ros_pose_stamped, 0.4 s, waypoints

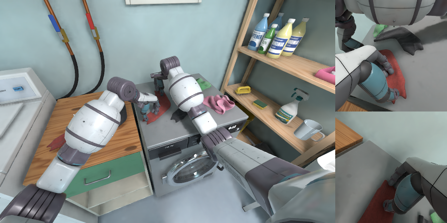R 916 -317 871, 0 0 -100, 100 -5 0, 46, tips 21 25 153, 30 91 155, 6 91 154. L 721 -178 874, 0 0 -100, -46 89 0, 46, tips 21 -24 153, 30 -91 155, 6 -91 154. Base. Head -26 43. Camera 216 -36 1378, 66 -32 -68, -44 -90 0
right_pose: {position: {x: 0.9161, y: -0.3172, z: 0.8712}, orientation: {x: -0.724, y: -0.690, z: 0.001, w: 0.001}}
right_gripper: {position: 0.0455}
right_thumb: {thumb_x: 0.0214, thumb_y: 0.0250, thumb_z: 0.1532}
right_index: {index_x: 0.0297, index_y: 0.0909, index_z: 0.1549}
right_middle: {middle_x: 0.0060, middle_y: 0.0909, middle_z: 0.1540}
left_pose: {position: {x: 0.7206, y: -0.1776, z: 0.8741}, orientation: {x: -0.235, y: 0.972, z: -0.001, w: 0.001}}
left_gripper: {position: 0.0460}
left_thumb: {thumb_x: 0.0215, thumb_y: -0.0244, thumb_z: 0.1532}
left_index: {index_x: 0.0297, index_y: -0.0907, index_z: 0.1549}
left_middle: {middle_x: 0.0060, middle_y: -0.0909, middle_z: 0.1544}
base: {forward: 0.0000, left: 0.0000, turn_left: 0.000}
head: {pan: -0.452, tilt: 0.750}

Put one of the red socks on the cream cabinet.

right_pose: {position: {x: 0.9161, y: -0.3172, z: 0.8652}, orientation: {x: -0.724, y: -0.690, z: 0.002, w: 0.002}}
right_gripper: {position: 0.0470}
right_thumb: {thumb_x: 0.0215, thumb_y: 0.0246, thumb_z: 0.1532}
right_index: {index_x: 0.0297, index_y: 0.0909, index_z: 0.1539}
right_middle: {middle_x: 0.0059, middle_y: 0.0911, middle_z: 0.1545}
left_pose: {position: {x: 0.7206, y: -0.1776, z: 0.8701}, orientation: {x: -0.237, y: 0.972, z: -0.001, w: 0.002}}
left_gripper: {position: 0.0454}
left_thumb: {thumb_x: 0.0216, thumb_y: -0.0241, thumb_z: 0.1532}
left_index: {index_x: 0.0297, index_y: -0.0917, index_z: 0.1539}
base: {forward: -0.0007, left: 0.0000, turn_left: 0.000}
head: {pan: -0.450, tilt: 0.750}
